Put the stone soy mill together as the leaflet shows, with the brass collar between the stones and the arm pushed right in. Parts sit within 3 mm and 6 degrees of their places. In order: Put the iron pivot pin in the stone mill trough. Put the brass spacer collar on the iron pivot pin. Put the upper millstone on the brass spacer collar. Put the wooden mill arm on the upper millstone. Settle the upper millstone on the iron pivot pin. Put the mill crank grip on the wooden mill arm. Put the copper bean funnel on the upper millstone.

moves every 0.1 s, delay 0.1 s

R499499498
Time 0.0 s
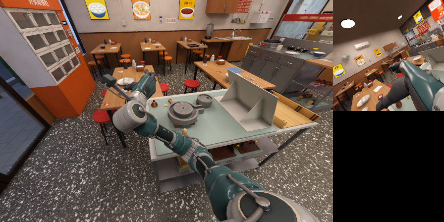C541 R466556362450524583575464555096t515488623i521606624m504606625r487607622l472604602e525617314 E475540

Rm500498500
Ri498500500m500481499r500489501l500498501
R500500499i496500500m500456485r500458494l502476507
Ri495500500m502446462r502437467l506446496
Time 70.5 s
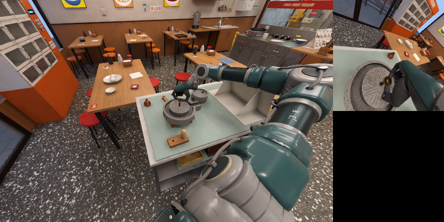C544 R518611383501600499411501545011t518528607i518564608m506545562r490543556l478542551e589544312 E458544

Ri501495498
Rr500499501
hold
hold
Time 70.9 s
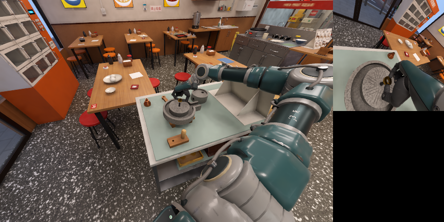C544 R518611383501600499411501545011t518529607i518564608m506545563r490542557l478542551e589544312 E458544

hold
hold
R499500499
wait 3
R500505500500500502500
R500510501500500503500
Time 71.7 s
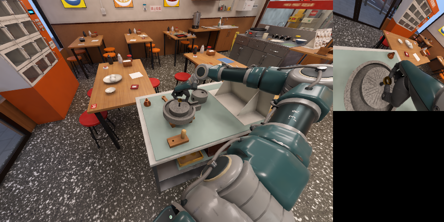C544 R518611383501600499411501545011t518529607i518564608m506545563r490542557l478542551e589545312 E458544

R500512501500500503500
R500510500
R499511499
R499513499
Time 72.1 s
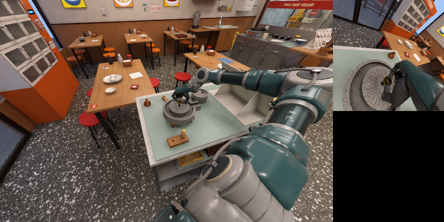C544 R518616384497600499411498545011t518529607i518564608m506545563r490542557l478542551e589547313 E458544

R500514499
R500513500
R500508499
Rt499501499m500500501l500500501
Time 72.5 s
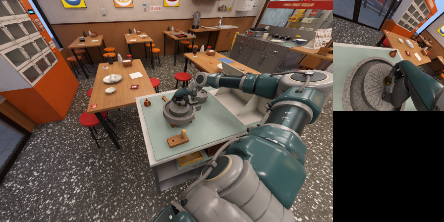C544 R518622384497600499411498545011t518529607i518564608m506545563r490542557l478542551e589549314 E458544

hold
hold
Ri501496498
R499498499t500501500i500499500
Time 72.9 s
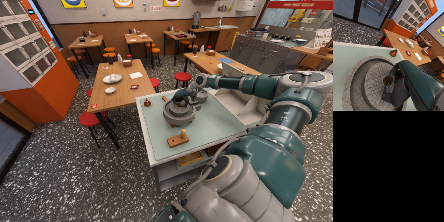C544 R518623384497600499411498545011t517528607i518563608m506545564r490542557l478542552e589549314 E458544

Rt500499500i500501500
Ri500501500
Rt500498500i500502500
R500498498t500497500i500502500
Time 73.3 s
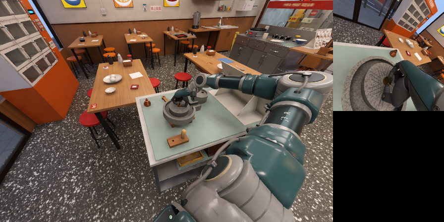C544 R518622384497600499411498545013t517527607i518565608m506545564r490542557l478542552e589549314 E458544

R500494498t499494500i499506500m500500501r500499501l500499501
R500488499t498491501i498510499m500499505r500500502l501498503
R500480499t499493500m500499507r500499506l500500503
R500475499m500499507l501499505
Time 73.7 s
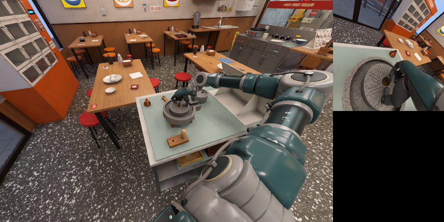C544 R518619384497600499411498545025t516519608i516574608m506544568r490542559l478540554e589548313 E458544

R500476498r500500503
R500482499m500500502r500500502l501499503
R500491499m500500501r500500502
Rm500500501l500500501
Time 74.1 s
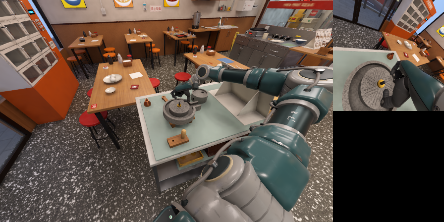C544 R518611384497600499411498545028t516517607i516576607m506543573r490541564l479539559e590545312 E458544

Rr500499501
R500499498r500499501
hold
Rt501499503i499503505
Rt501492512i498512514
Rt501481516i499522516
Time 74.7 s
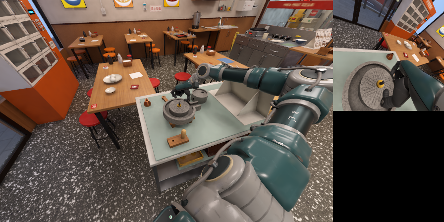C544 R518610384497600499411498545030t517516609i515579611m506543574r490540566l478539559e590545312 E458544

Rt497475512i500523509
Rt499482504i501514502
Rt499490499i501505499
Rt500496499
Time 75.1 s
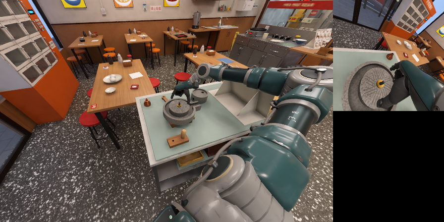C544 R518611384497600499411498545068t515491624i515605624m506543574r490540566l478539559e590545312 E458544

hold
hold
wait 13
R503499503502506500500t500509502i500497501
R508499508503512500500t500511502i500496501
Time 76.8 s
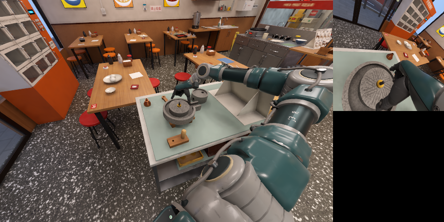C544 R518611384497600499411498546069t515488623i515602625m506543574r490540566l479539559e590544311 E458544

R512499512505518500500t500509501i500496500
R515500515506523500500t500505500
R517500518506526500500i500497500e490469498
R518500519507527500500t500502500i500499500
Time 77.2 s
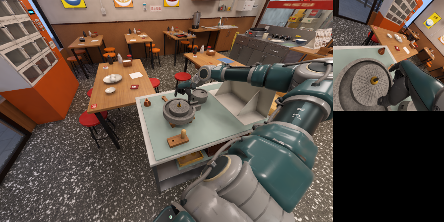C544 R524611391498600506428494569055t515500624i515596626m506543574r490540566l479539559e588535310 E458544

R514500516506523500500t500501500
R510500512505519500500t500503500i500499500e477473507
R509501511504517500500t500508501i500493501m500500498r500500499l500500499e494498505
R512501512505519501500t500499500i500498500m500500501r500500501l500500501e512522502
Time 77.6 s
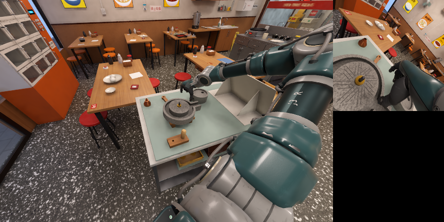C544 R530611398502599514452489587052t515502624i515594626m506543574r490540566l478539559e580523312 E458544

R516502516506524501500m500500501r500500501
R518502520508528500500
R518503522508530500500
R518504522508530500500
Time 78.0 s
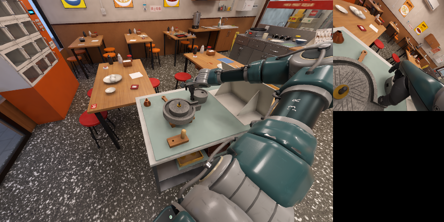C544 R536612406507598521485481597052t515501624i515593626m506543574r490540566l478539560e586538314 E458544

R518506522508530499500
R519508522508530499500
R521510521507531500500
R522512520507531500500
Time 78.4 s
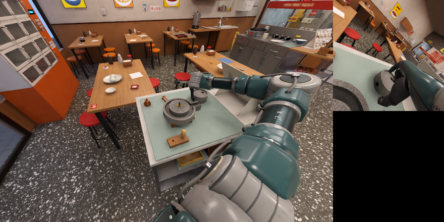C544 R544615416517595526526470592053t515500624i515593626m506543574r490540566l478539560e585565319 E458544

R520514520506531500500
R517514520506530499500
R516514520506528499500
R514512517506524499500
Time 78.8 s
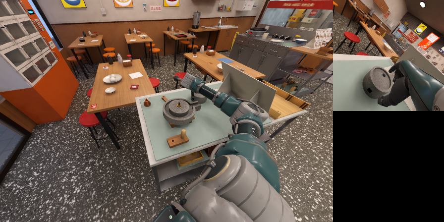C544 R553620425527593525562463570053t515500624i515593626m506543574r490540567l478539560e568590326 E458544

R511508511505518499500
R507505506503512499500
R505502503501507499500
R502501501
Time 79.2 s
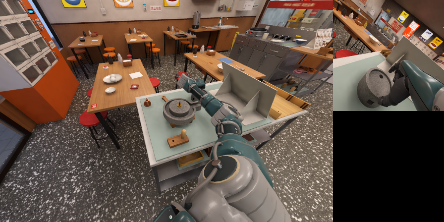C544 R557623430533591523576460551053t515500624i515593626m506543574r490540567l478539560e558594330 E458544

R501500499501501500500
R500500498
hold
hold
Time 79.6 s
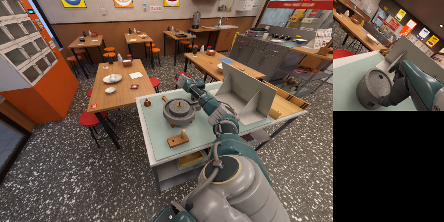C544 R558624431534591523577459549053t515500624i515593626m506543574r490540567l478539560e558594330 E458544

hold
R500509499499500500500
R500519499
R500525500
R502525501500500499500
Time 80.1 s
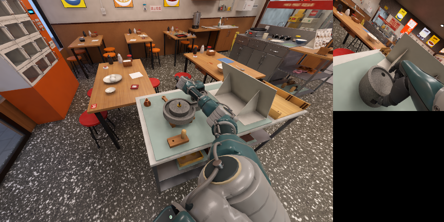C544 R558630431534592522577460550053t515500624i515593626m506543574r490540567l478539560e556596330 E458544

R505519503
R508512504499500500500
R508507503498500503500
R506505501496500506500
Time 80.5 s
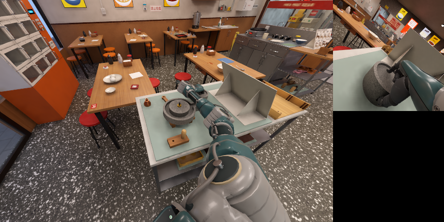C544 R560637433533592520577461551055t515498624i515593626m506543574r490540567l478539560e553597330 E458544

R504504500495500509500
R504505500493500511500t500503501
R503505500493500511500t500504501
R502504499494500510500t499505501
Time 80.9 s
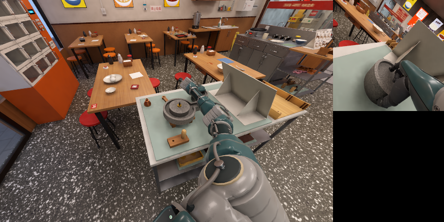C544 R561639434519598512582478553057t515496624i515594626m506543574r490540567l478539560e552595332 E458544

R501502499496500506500t500507501i500497500r500500499l501500499
Rt501511501i500492501m500500497r500500497l501500498
Rt501514501i500488501l501500497
Rt501512501i500490501m500500497r500500497
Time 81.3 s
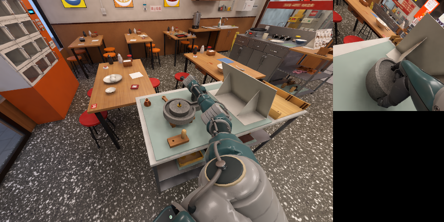C544 R561640434514599508583484554054t515499624i515593625m506543572r490540564l479539558e551594333 E458544

Rt501509501i500493501m500500497r500500497l500500497
Rt501518501i501484501m500500497r500500497
Rt502530500i502472500m500500497r500500497l500500498
Rt503538497i503464497m500500497r500500497l500501498
Rm500500497l500501498
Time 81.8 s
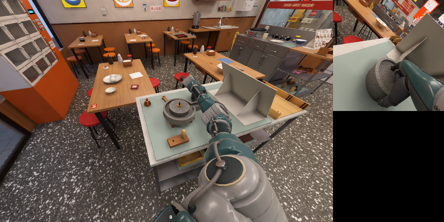C544 R561640434514599508582484554053t515500624i515592626m506543568r490540560l479540555e551594333 E458544

Rm501500497r500501498l500501498
Rm501500497l500501498
Rm500501498r500501498
hold
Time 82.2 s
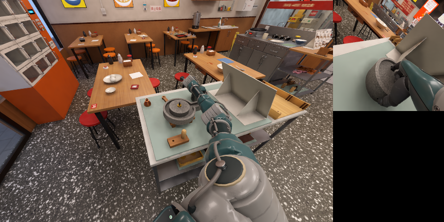C544 R561640434514599508582483554052t515501624i515592625m506544564r490541557l478541552e551594333 E458544

hold
R502493498m500501499r499502499l500501499
R502486498
R502478499500501501500e503489503
R502471499
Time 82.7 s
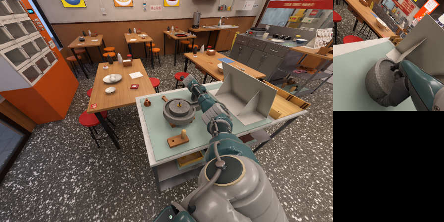C544 R561638432514599507583485554053t516501624i516591626m506545563r490543556l478542551e552593332 E458544

R501464497
R499457496
R499453496
R499449498
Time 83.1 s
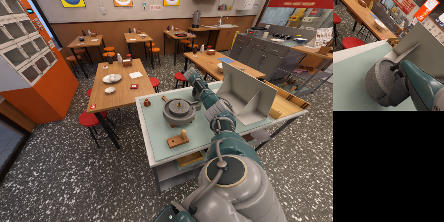C544 R560625432513599507583485554053t516501624i516592626m506545563r490543556l478542551e554589332 E458544

R500445498
R500441498
R500444497
R500451496
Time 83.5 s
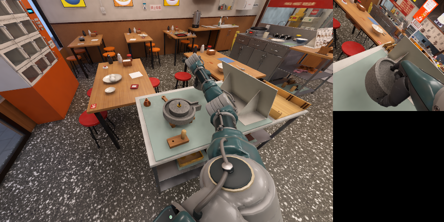C544 R561604433513599507583485554053t516501624i516592626m506545563r490543556l478542551e553581335 E458544

R499462497
R499473497
R499484497
hold
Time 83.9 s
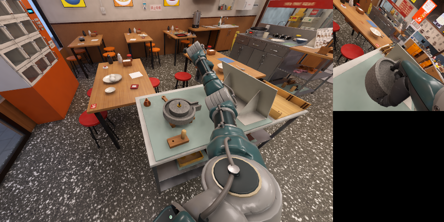C544 R561595433513599507583485554053t516501624i516592626m506545563r490543556l478542551e552577337 E458544

hold
hold
B501503500
B502510500
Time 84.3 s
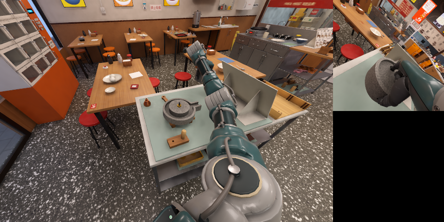C545 R561595432513599507583485554053t516501624i516592626m506545563r490543556l478542551e551577336 E458544

B503521500
B505532501
B507543501
B509551501
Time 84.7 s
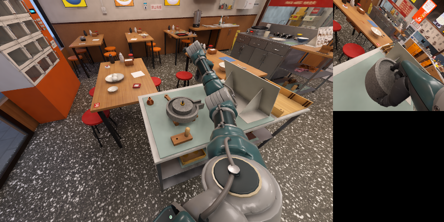C545 R560595432513599507583485554053t516501624i516592626m506545563r490543556l478542551e551577336 E458544

B510558501
B511563502
B512567502
R500493496502500498500 B512569501
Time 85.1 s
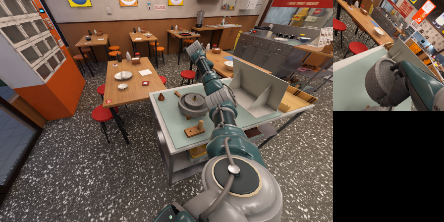C545 R560595432513599507583485554053t516501624i516592626m506545563r490543556l478542551e551577336 E458544

B512569501
B511566501
B511561501
B510555501
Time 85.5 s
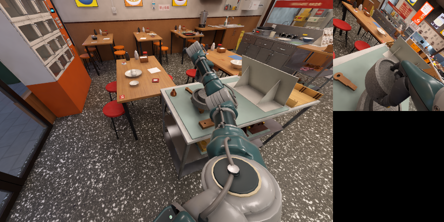C544 R561595433514599508583484554053t516501624i516591626m506545563r490543556l478542551e553578337 E458544

B509548500
B507540500
B505530500
B503519501
